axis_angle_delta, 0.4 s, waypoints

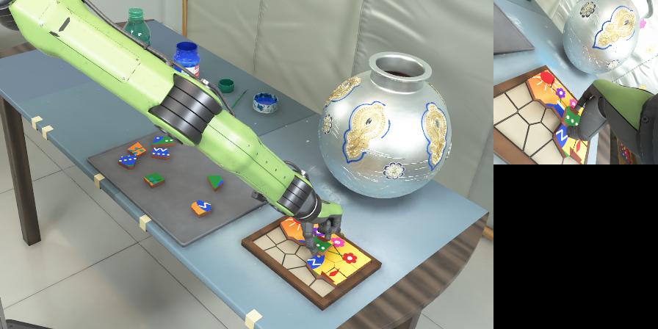R 198 -730 61, -3 -21 -98, 88 -47 7, 21, tips 14 22 124, 15 72 125, 7 44 63, -10 42 56. Base. Camera -787 -700 932, 81 12 -58, 20 -98 8

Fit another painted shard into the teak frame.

position: 0.1 0.0 0.1; rotation: -0.74 -0.67 -0.05 0.3; gripper: 0.6; thumb: 0.1 1.2 -0.2; index: 0.1 -1.1 -0.2; middle: 0.0 0.0 0.0; ring: 0.0 0.0 0.1
base: 0.0 0.0 -7.7
